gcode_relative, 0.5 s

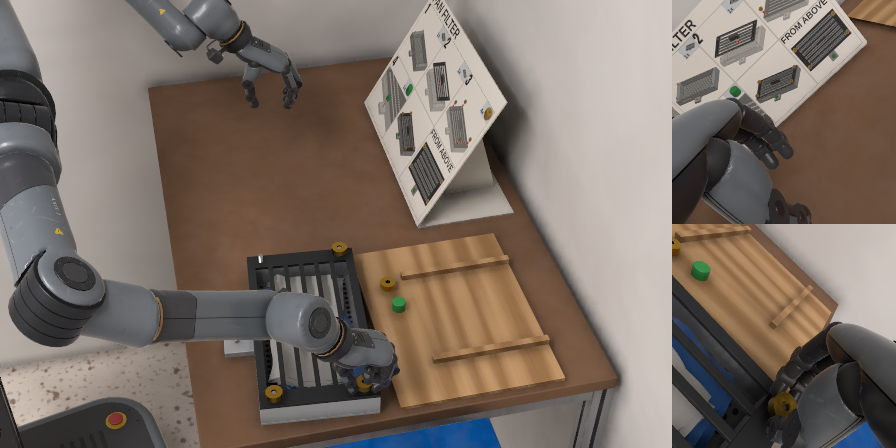R 457 -513 63, -1 1 -100, 100 -9 -1, 16, tips 15 28 123, 25 61 124, 6 60 125, -13 42 57. L 572 129 155, -1 2 -100, -95 33 2, 46, tips 17 -16 124, 26 -78 125, 6 -78 125, -15 -78 121. Base. Camera -21 -1447 1307, 32 68 -66, 90 -43 -1

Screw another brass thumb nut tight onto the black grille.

T1 G91 G1 X1.3 Y-0.2 Z1.2 A-0.2 B-0.4 C-52.8 S1.4
T1 M100 (thumb) 2.4 -0.3 0.1
T1 M100 (ring) -0.2 1.8 -1.4
T2 G91 G1 X-0.3 Y0.5 Z0.2 A0.0 B0.0 C0.0 S45.8
